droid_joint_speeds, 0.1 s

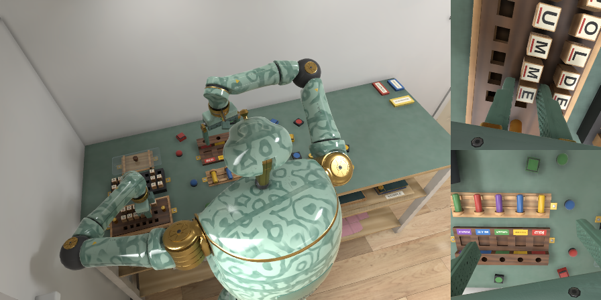R joints 132 19 -96 102 -93 108 -134, 410 -37 319, 0 0 -100, 0 100 0, 110. L joints 83 66 -90 116 105 -95 -24, 425 314 44, 0 0 -100, 97 -24 0, 26. Torso joints 280. Base. Camera -276 251 1140, 58 -25 -77, -46 -88 -6

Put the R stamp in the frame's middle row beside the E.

[0.00, 0.00, 0.00, 0.00, 0.00, 0.00, 0.00, 0.00, 0.24, 0.07, 0.07, 0.12, 0.34, -0.29, 0.13, 0.76, 0.000, 0.000, 0.000, 0.00]
